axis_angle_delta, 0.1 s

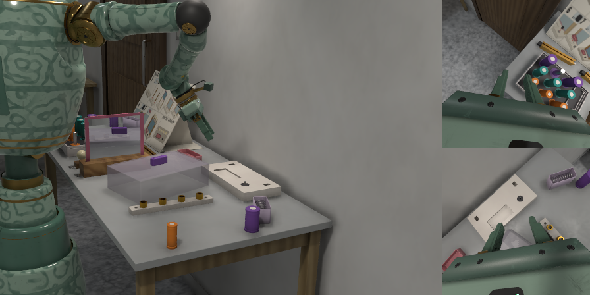R 233 -538 190, 15 -53 -83, -96 -29 1, 53. L 544 292 203, 61 -17 -78, -25 -97 1, 34. Base. Camera -1317 -1070 634, 91 29 -28, 31 -95 3

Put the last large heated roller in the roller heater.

right position: -4.2 -3.8 0.0; rotation: 0.00 0.00 -1.00 7.2
left position: 0.0 0.0 0.0
base: 0.0 0.0 0.0
